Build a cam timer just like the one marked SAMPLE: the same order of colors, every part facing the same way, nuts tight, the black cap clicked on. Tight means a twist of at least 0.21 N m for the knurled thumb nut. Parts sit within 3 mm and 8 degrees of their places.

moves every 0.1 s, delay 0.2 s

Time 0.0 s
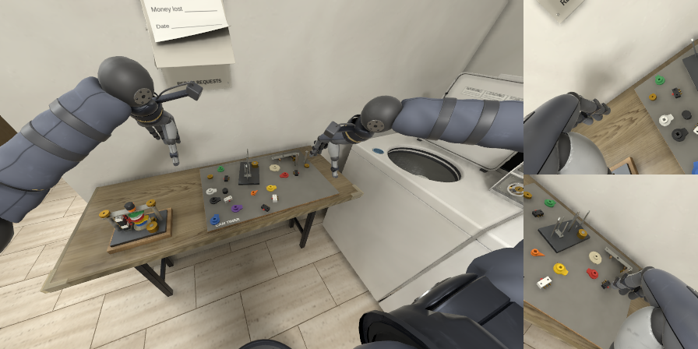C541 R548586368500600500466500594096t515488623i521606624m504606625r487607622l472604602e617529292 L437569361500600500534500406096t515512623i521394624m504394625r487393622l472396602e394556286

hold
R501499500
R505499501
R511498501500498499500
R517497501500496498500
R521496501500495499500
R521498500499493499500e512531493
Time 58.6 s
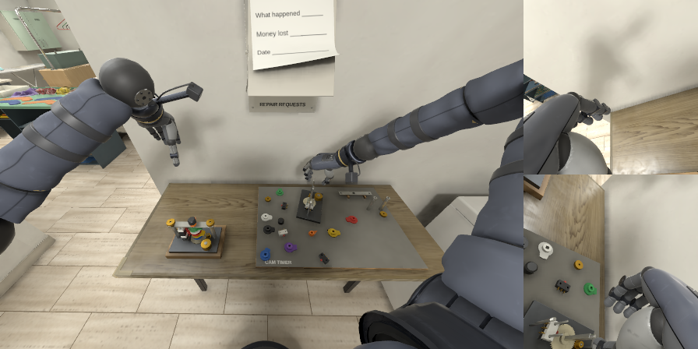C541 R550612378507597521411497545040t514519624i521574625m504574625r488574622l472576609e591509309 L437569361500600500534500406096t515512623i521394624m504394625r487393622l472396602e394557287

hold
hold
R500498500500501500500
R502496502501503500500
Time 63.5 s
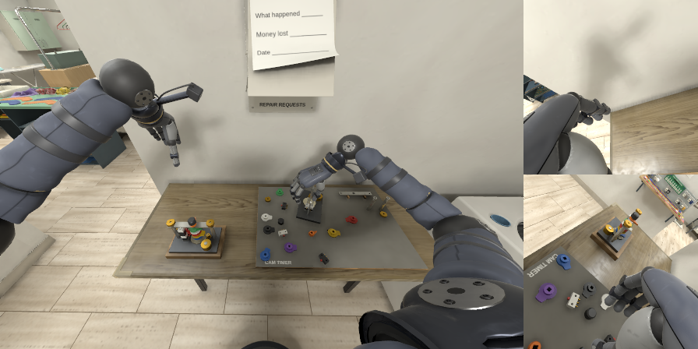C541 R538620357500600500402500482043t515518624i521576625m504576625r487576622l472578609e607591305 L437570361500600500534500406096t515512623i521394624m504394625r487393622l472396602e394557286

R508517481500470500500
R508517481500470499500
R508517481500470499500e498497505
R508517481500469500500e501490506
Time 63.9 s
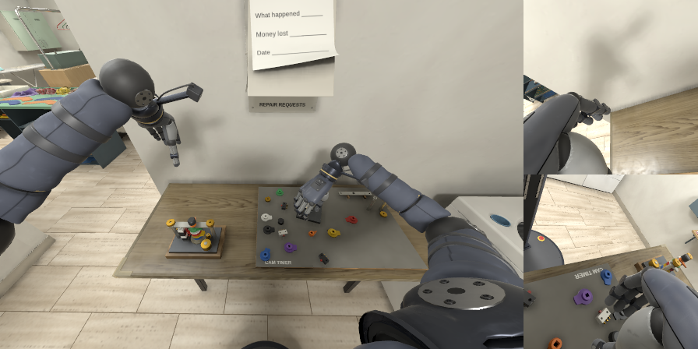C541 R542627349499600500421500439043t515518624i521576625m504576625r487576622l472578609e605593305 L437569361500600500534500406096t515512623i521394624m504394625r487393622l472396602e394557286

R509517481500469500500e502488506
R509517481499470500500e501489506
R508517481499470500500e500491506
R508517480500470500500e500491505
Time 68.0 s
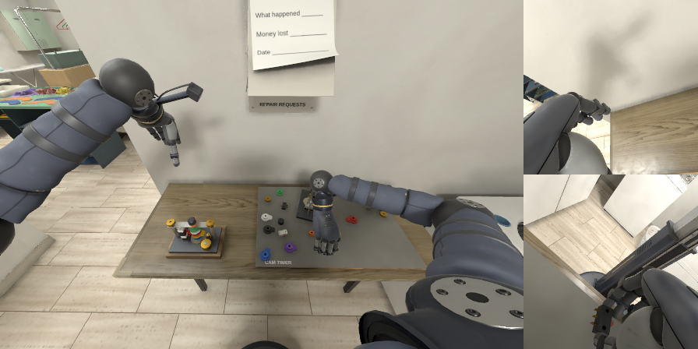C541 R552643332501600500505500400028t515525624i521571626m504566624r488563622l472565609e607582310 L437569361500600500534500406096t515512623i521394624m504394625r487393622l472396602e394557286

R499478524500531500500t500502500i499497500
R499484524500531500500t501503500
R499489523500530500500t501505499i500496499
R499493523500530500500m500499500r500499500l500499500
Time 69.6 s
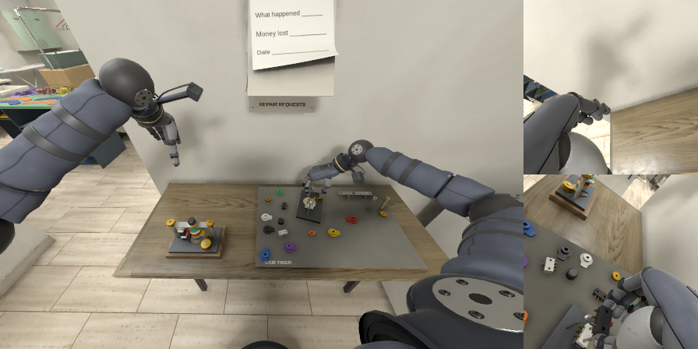C541 R550626375499600499404500528029t515524625i521570626m504566625r488562622l472565609e615572304 L437569361500600500534500406096t515512623i521394624m504394625r487393622l472396602e394557286

R500510502t501503500
R500502500t501504500i500497500
R500500499500500499500
Rt501503500
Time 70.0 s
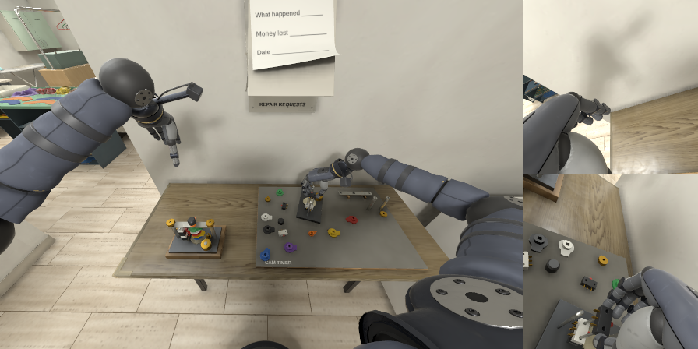C541 R550633378499600500410499544029t515524624i521570626m504566625r488562622l472565609e614574304 L437569361500600500534500406096t515512623i521394624m504394625r487393622l472396602e394557286

hold
R500500500500500501500t500502499i500498499
R501500500499501503500
R502502500499501503500
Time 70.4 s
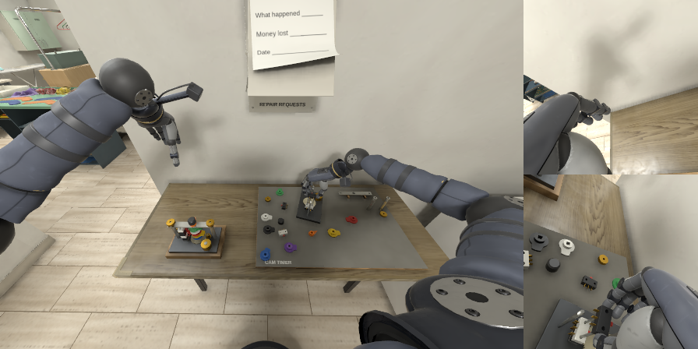C541 R550633378500600500410500544029t515524625i521570626m504566625r488562622l472565609e615574304 L437569361500600500534500406096t515512623i521394624m504394625r487393622l472396602e394557286

R501505500
R500506500500500501500t501503500i499496500
R500507500t501504500
R500506500
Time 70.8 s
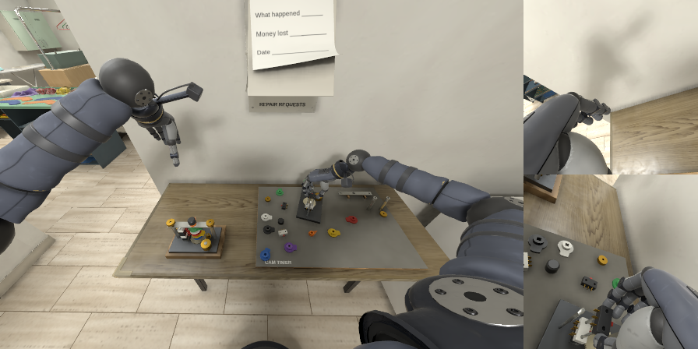C541 R551634378497600499411497545029t515524624i521570625m504566625r488562622l472565609e615574304 L437569361500600500534500406096t515512623i521394624m504394625r487393622l472396602e394557286

Ri500497499
Rt500503499
hold
Rt500502500
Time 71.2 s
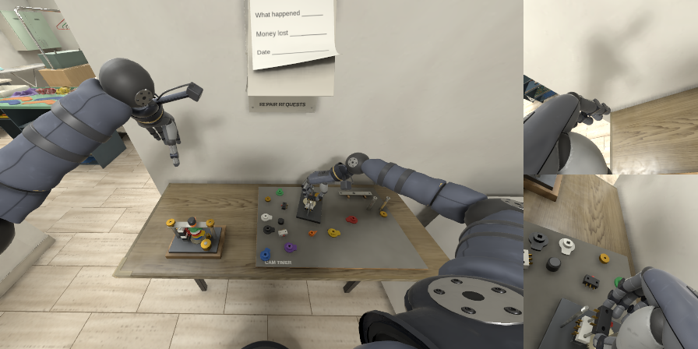C541 R551637378496600499411497545028t515524625i521570626m504566625r488562622l472565609e614575304 L437569361500600500534500406096t515512623i521394624m504394625r487393622l472396602e394557286

R500503500i500498500
R500510500
R500516499
R500519499
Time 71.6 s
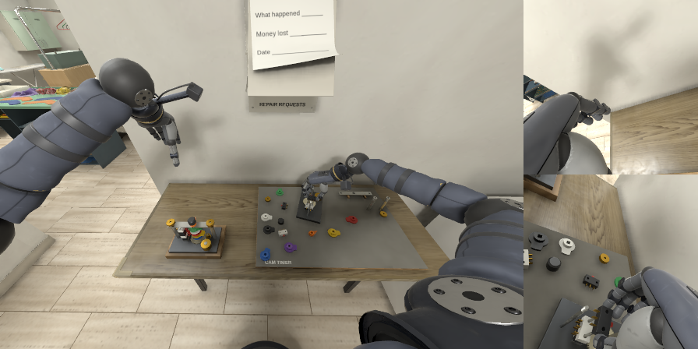C541 R551637378496600499411497545029t515524625i521570626m504566625r488562622l472565609e614575304 L437569361500600500534500406096t515512623i521394624m504394625r487393622l472396602e394557286

R500516500
R500511500
R500506499m500501500
hold
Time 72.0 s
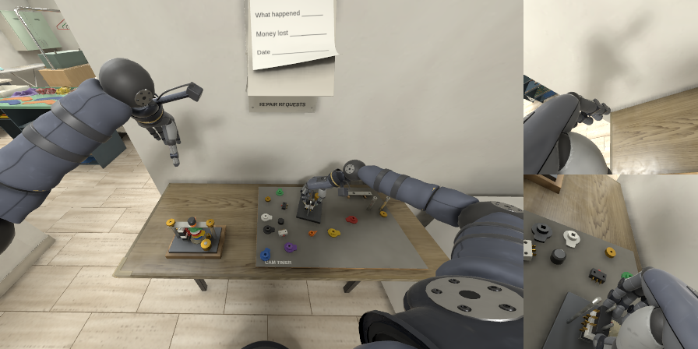C541 R551644378496600498411497545029t515524625i521570626m504566625r488562622l472565609e613578304 L437569361500600500534500406096t515512623i521394624m504394625r487393622l472396602e394557286

R500500500
hold
hold
Rt500501500i500499500
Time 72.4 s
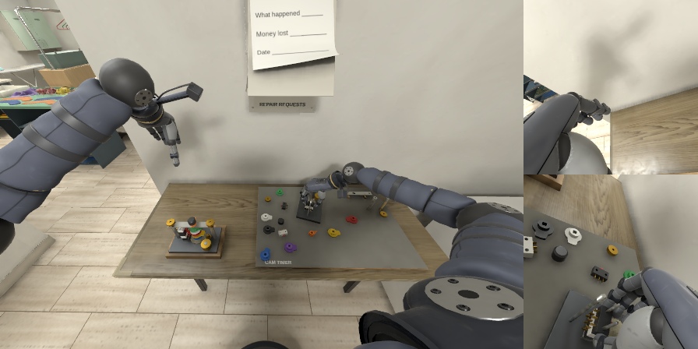C541 R551646378496600499411497545029t515524625i521570626m504567625r488562622l472565609e613579304 L437569361500600500534500406096t515512623i521394624m504394625r487393622l472396602e394557286

Rt500499500i500499500
Rt500498500i500502500m500502500r500502500l500502500
Rt500497500i500503500m500503500r500503500l500503500
Rt500496500i500504500m500504500r500505500l500505500
Rt500496500m500505500r500510500l500510500
Rt500498499m500504500
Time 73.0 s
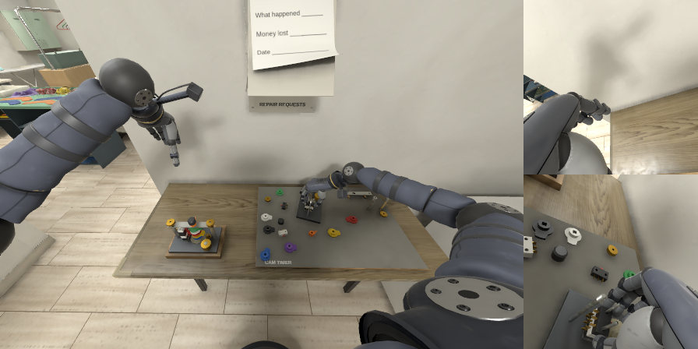C541 R551646378496600499411497545033t515522625i521572626m504568625r488564622l472566609e613579304 L437569361500600500534500406096t515512623i521394624m504394625r487393622l472396602e394557286

Ri500500499
Rt500501500
hold
R500498500
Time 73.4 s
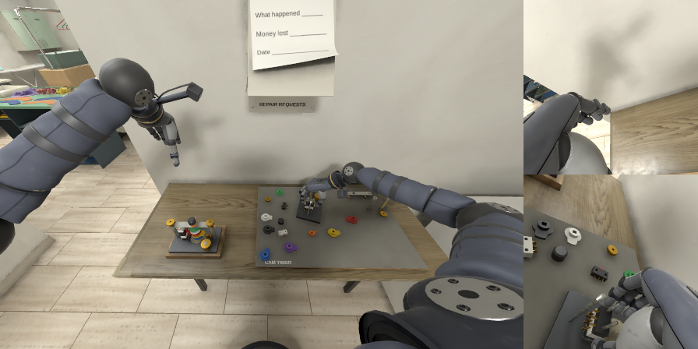C541 R551646378496600499411497545040t515519624i521574625m504573625r488574622l472576609e613579304 L437569361500600500534500406096t515512623i521394624m504394625r487393622l472396602e394557286

R500494500
R500486500
R499477500
R499472499e505485499
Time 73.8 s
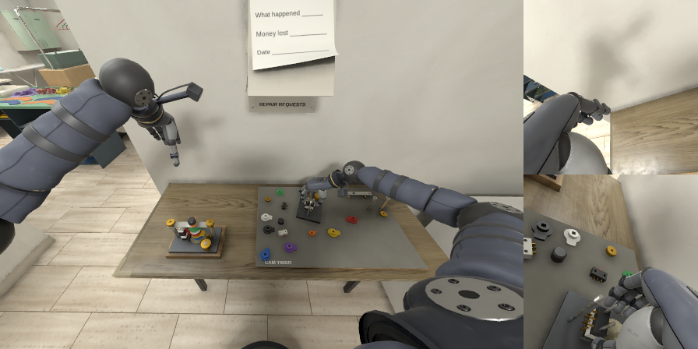C541 R551644378496600499411497545039t515520625i521574625m504574625r488574622l472576609e613579304 L437569361500600500534500406096t515512623i521394624m504394625r487393622l472396602e394557286

R500471499e504486500
R500473500
R500476500
R500482500
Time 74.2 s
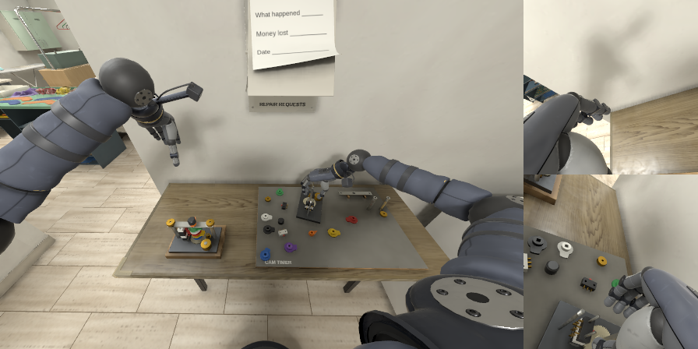C541 R551632378496600499411497545039t515520625i521574625m504574625r488574622l472576609e615573304 L437569361500600500534500406096t515512623i521394624m504394625r487393622l472396602e394557286

R500493500
R500499500
hold
hold
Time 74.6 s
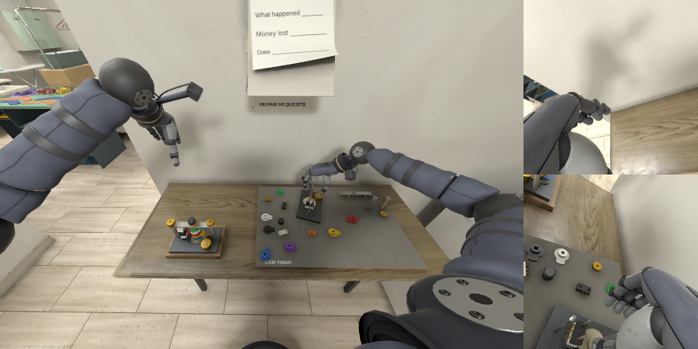C541 R551626378496600499411497545039t515520625i521574625m504574625r488574622l472576609e616571303 L437569361500600500534500406096t515512623i521394624m504394625r487393622l472396602e394557286

R492500501502487499500t500498500i500502500m500502500r500502500l500502500
R485500503505474498500
R482501504506470499500i500501500
R482504504505470499500
R482508504505470500500
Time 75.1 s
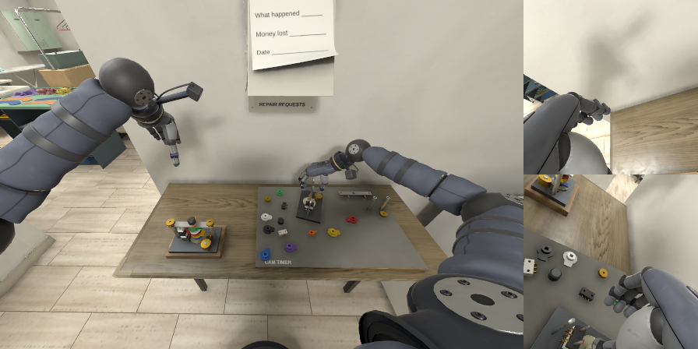C541 R547626379497600502404497526042t515519625i521576625m504575625r488576622l472578609e612575307 L437569361500600500534500406096t515512623i521394624m504394625r487393622l472396602e394557287

R483512503505470501500
R483515503505470501500
R483518503505470501500
R483520504505470502500e468508519
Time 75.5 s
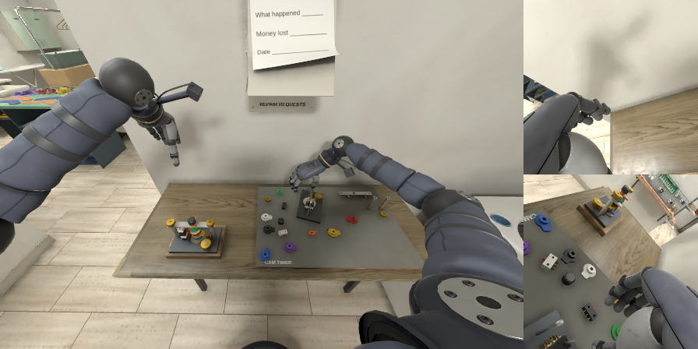C541 R540630381495600508402496480043t515518625i521576625m504576625r488576622l472578609e601581316 L437569361500600500534500406096t515512623i521394624m504394625r487393622l472396602e394557286

R484522504505470503500e466506519
R484522504505470504500
R484522504504470504500
R484522504504471503500
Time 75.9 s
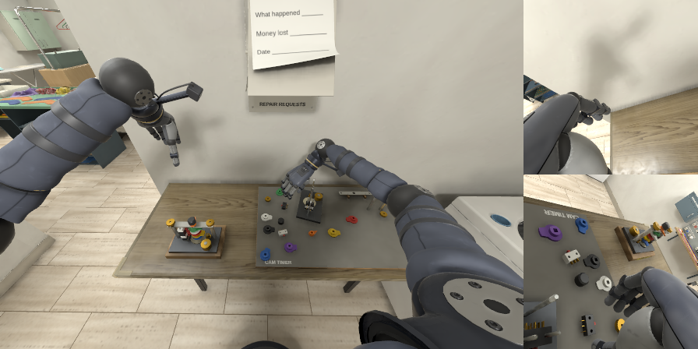C541 R532639383487598511422496438043t515518625i521576625m504576625r488576622l472578609e587586325 L437569361500600500534500406096t515512623i521394624m504394625r487393622l472396602e394557286

R485520504503474503500
R491512503502484502500
hold
hold
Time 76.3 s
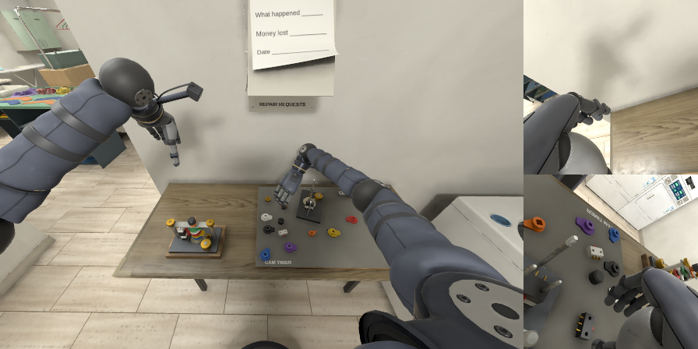C541 R525648384476597508456496410043t515518625i521576625m504576625r488576622l472578609e567587332 L437569361500600500534500406096t515512623i521394624m504394625r487393622l472396602e394557286

hold
hold
R499509500
R499517500
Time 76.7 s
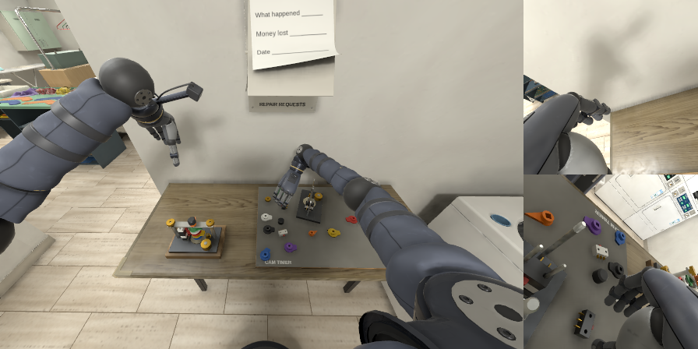C541 R524649385475597508460497408043t515518625i521576625m504576625r488576622l472578609e564587333 L437569361500600500534500406096t515512623i521394624m504394625r487393622l472396602e394557286

R499518500
R500514500
R500510500
R501507500
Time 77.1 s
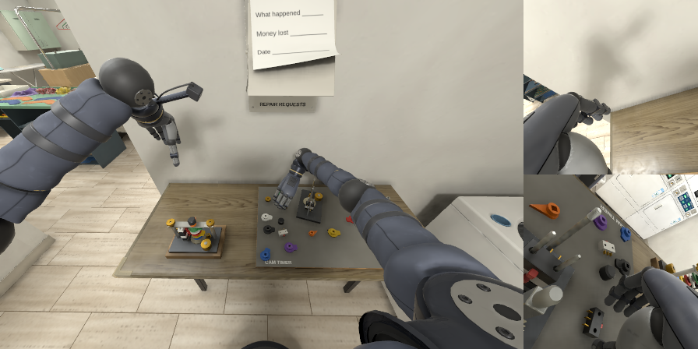C541 R524655385475597508460497408043t515518625i521576625m504576625r488576622l472578609e561589333 L437569361500600500534500406096t515512623i521394624m504394625r487393622l472396602e394557286

R500503500
hold
R500501500
hold
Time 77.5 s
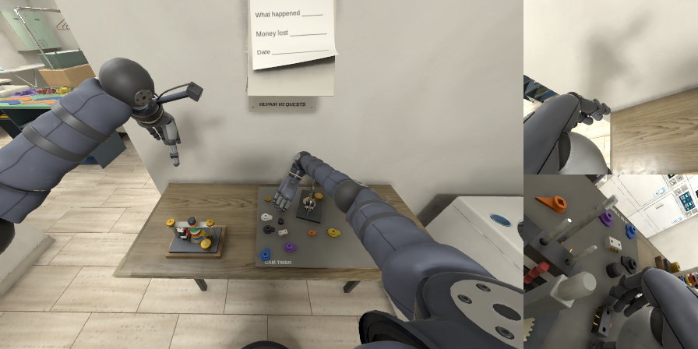C541 R524658385475597508460497408043t515518625i521576625m504576625r488576622l472578609e558589333 L437569361500600500534500406096t515512623i521394624m504394625r487393622l472396602e394557286

Rt501505500i500496500m500496500r500496500l500497500
Rt501506500m500495500r500495500l500496500
Ri500496500m500495500r500495500l500496500
Rt500506499i500496500m500496500r500496500l500496500
Ri500496500l500496500
Rt501512497i500495499m500497499
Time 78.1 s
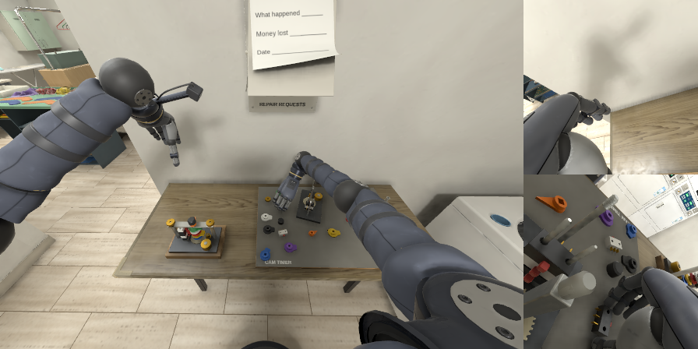C541 R524658385475597508460498408036t515520625i521572625m504571625r488571622l472574609e558589333 L437569361500600500534500406096t515512623i521394624m504394625r487393622l472396602e394557286

Rt502518495i500492498m500496498r500496500l500495500
Rt502516496
Rt502513497i499491498m500498500r500497500
R500500499t502511498i499491499
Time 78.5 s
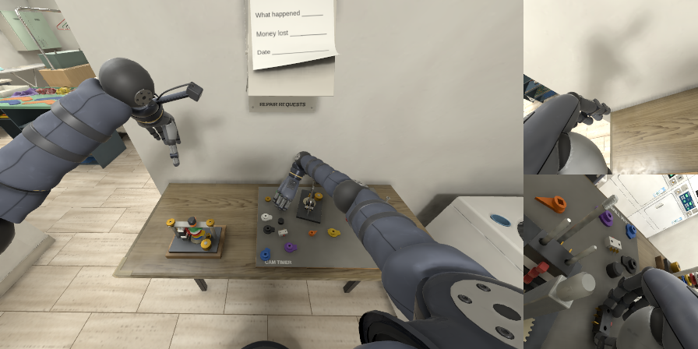C541 R524658385475597508460497408027t514527623i521571625m504567624r488568622l472570610e558589333 L437569361500600500534500406096t515512623i521394624m504394625r487393622l472396602e394557286

R500499499t502510498i499492499
R500494500t502507499i500493499
R500488500500502501500t501502500i500495499m500501500
R505479499500509501500t501501500i500496499m500502500
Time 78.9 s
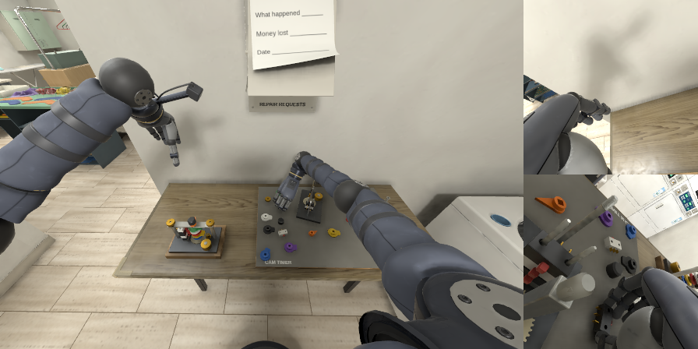C541 R524658385475597508460497408025t514528624i521572626m504565624r488565622l472567609e558589333 L437569361500600500534500406096t515512623i521394624m504394625r487393622l472396602e394557286

R511471497500517500500t501500500i500497499m500503501e550497489
R514465495500523500500e557494484
R516463494500528500500t500503499i500495499m500499500r500498500l500498500e557493479
R517466493499530501500t500504499e553492475
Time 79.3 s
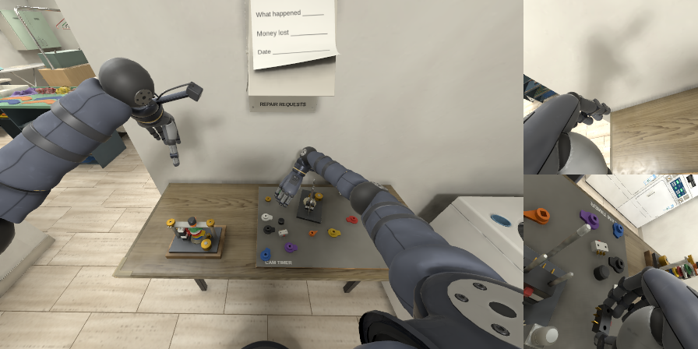C541 R526649384477597511448497415028t515526624i521571625m504567625r488565622l472567610e572589330 L437569361500600500534500406096t515512623i521394624m504394625r487393622l472396602e394557286

R517473494499531501500t500506499i499495500r500499500e548490472
R517482495500531501500t501507499i499494499e543489472
R517488495500531501500t501507499e538487473
R517493495500531501500t501506499i500494499m500499500
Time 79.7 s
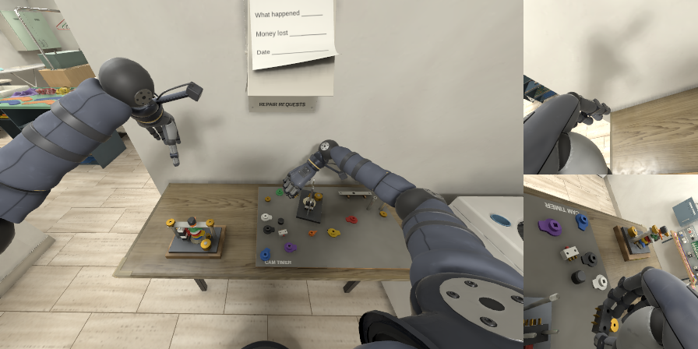C541 R534635382484597520416497446028t515526624i521571625m504566625r488563622l472565609e595585320 L437569361500600500534500406096t515512623i521394624m504394625r487393622l472396602e394557286

R517496495500531500500t501505499i500495499
R516498495500531500500t501504499i500496499
R516500495500531501500t501503499m500501500
R516503495500530501500t501502500i500497500
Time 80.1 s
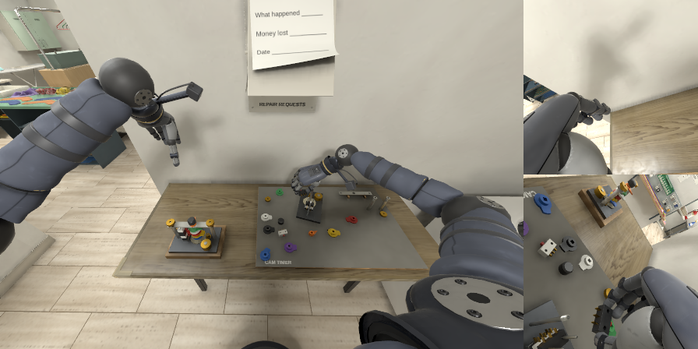C541 R542631380495597526400497491027t515526624i521571626m504565625r488563622l472565609e610578308 L437569361500600500534500406096t515512623i521394624m504394625r487393622l472396602e394557286

R515506496500528500500
R510505497500520500500t500504499i500495499
R504502499t500504499i500496499
R500501500500502500500r500499500
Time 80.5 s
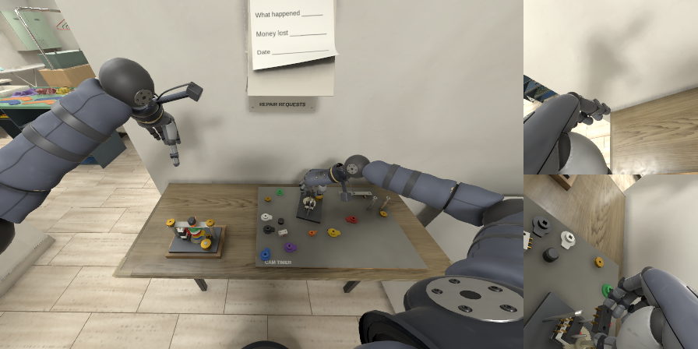C541 R549632379507596526407497536028t515525624i521571626m504566625r488563622l472565609e618571300 L437569361500600500534500406096t515512623i521394624m504394625r487393622l472396602e394557286

Rm500499500
hold
Rt501505499
R501500499499500502500
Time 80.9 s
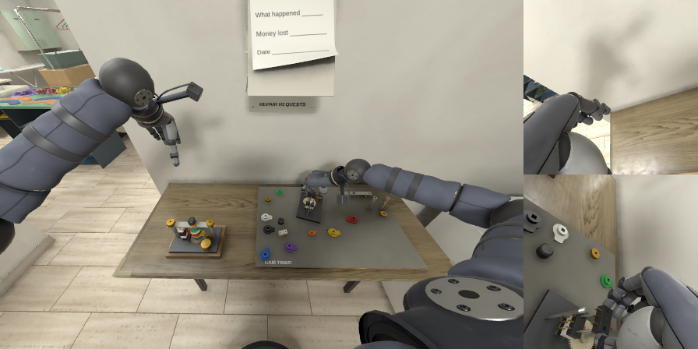C541 R550633378509596525410497544028t515525624i521570625m504566625r488562622l472565609e619570298 L437569361500600500534500406096t515512623i521394624m504394625r487393622l472396602e394557286

R502500499498499504500t501504499
R502501499498499504500
R501504500t501503500
R500506500
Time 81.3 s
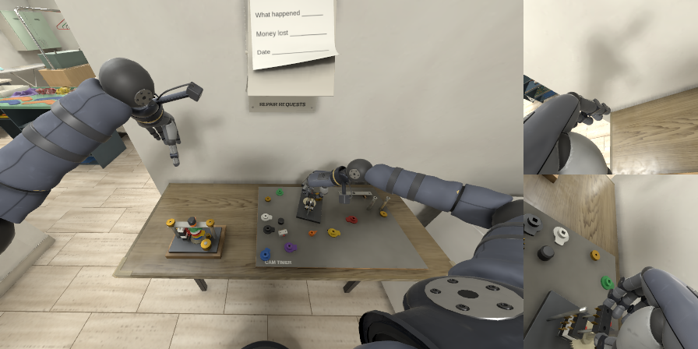C541 R551633378505597523410494543028t515525624i521570625m504565625r488562622l472565609e619570298 L437569361500600500534500406096t515512623i521394624m504394625r487393622l472396602e394557286

R499507500t501504500
R500506500
Rt500503499
Ri500497500
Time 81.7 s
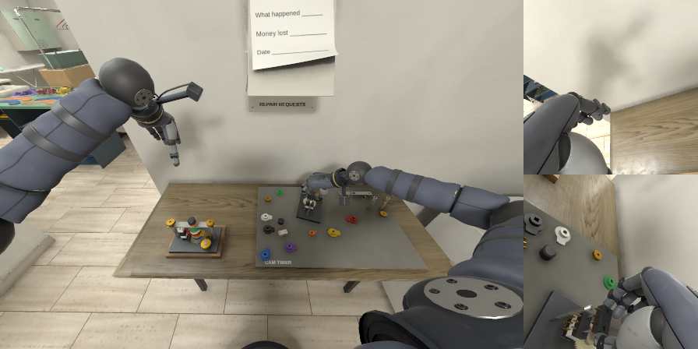C541 R551636378504597523410493543028t515525625i521570625m504565625r488562622l472565609e619571298 L437569361500600500534500406096t515512623i521394624m504394625r487393622l472396602e394557286

Rt500502500m500501501
hold
R499502499
R500507499i499498499
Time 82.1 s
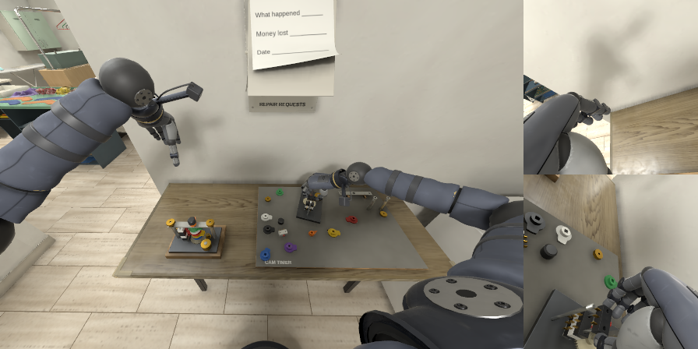C541 R551636378504597523410494543029t515525625i521571626m504566625r488562622l472565609e619571298 L437569361500600500534500406096t515512623i521394624m504394625r487393622l472396602e394557286

R500509500
R500507500
R500506500i500498500
R500506500
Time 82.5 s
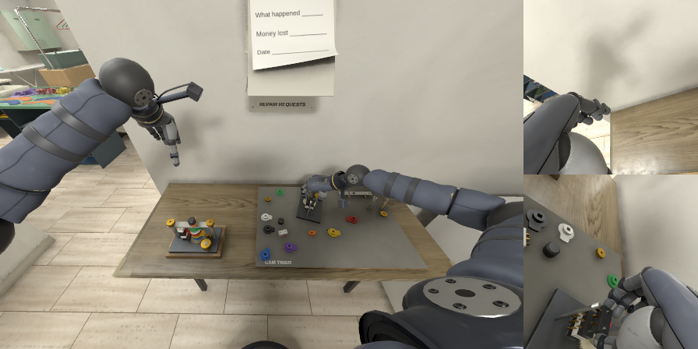C541 R551639378504597523410493543029t515525625i521571625m504567626r488562622l472565609e618572299 L437569361500600500534500406096t515512623i521394624m504394625r487393622l472396602e394557286

R500506499
R500506499t500502500
R500504500
hold
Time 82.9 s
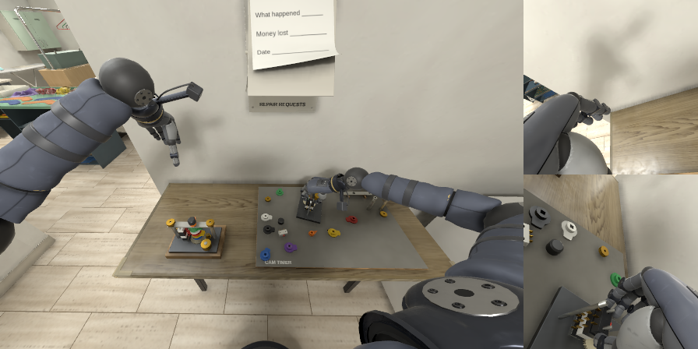C541 R551642378504597523410494543029t515525625i521571626m504567626r488562622l472565609e618573299 L437569361500600500534500406096t515512623i521394624m504394625r487393622l472396602e394557286

hold
Rt500501500i500498500
R500500500i500499500
Rt500499500i500501500m500501500r500501500l500501500
Rt500498500i500502500m500503500r500503500l500503500
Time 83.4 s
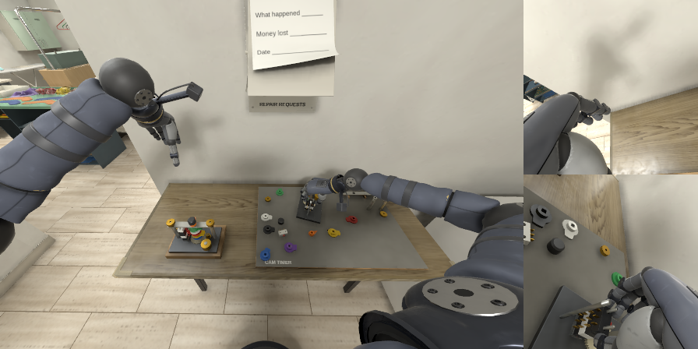C541 R551643378504597523410494543029t514525625i521571626m504567626r488562622l472565610e618573299 L437569361500600500534500406096t515512623i521394624m504394625r487393622l472396602e394557286

Rt500496500i500504500m500504500r500504500l500504500
Rt500494500i500505500m500506500r500507500l500507500
Ri500502500m500505500r500509500l500509500
Rt501498499i500499499
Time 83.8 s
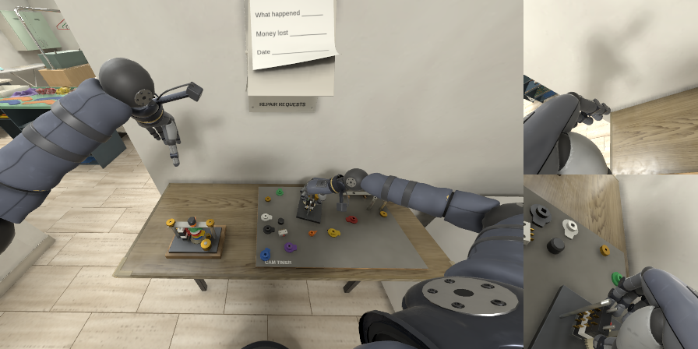C541 R551643378504597523410494543034t514522625i521573626m504569626r488565622l472568610e618573299 L437569361500600500534500406096t515512623i521394624m504394625r487393622l472396602e394557286

Rt501501499r500504500
hold
R500499500
R500494500
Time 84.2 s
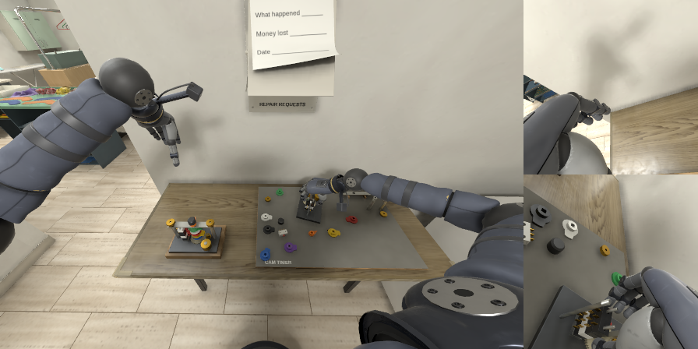C541 R551643378504597523410494543040t515519624i521574625m504574626r488574622l472576610e618573299 L437569361500600500534500406096t515512623i521394624m504394625r487393622l472396602e394557286

R500487500
R500477500
R500470499
R500469499
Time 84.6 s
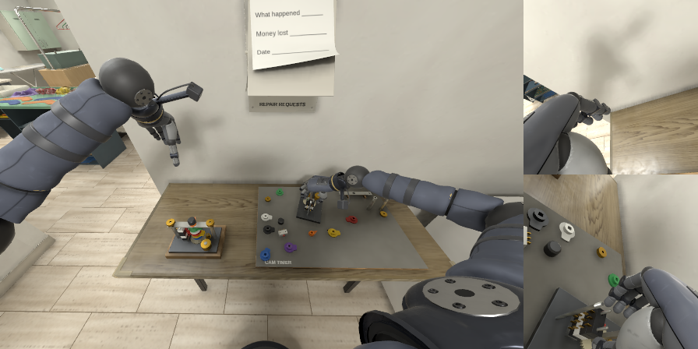C541 R551639378504597523410493543039t515520624i521574625m504574626r488574622l472577610e618572299 L437569361500600500534500406096t515512623i521394624m504394625r487393622l472396602e394557286

R500474500
R500485500
hold
hold
